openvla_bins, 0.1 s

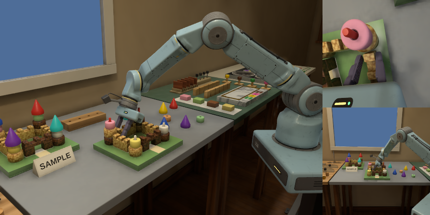R -157 83 948, -37 92 -14, -77 -22 60, 31. Camera 439, 1 -95 -33

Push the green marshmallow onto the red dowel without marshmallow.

127 126 127 128 128 128 111
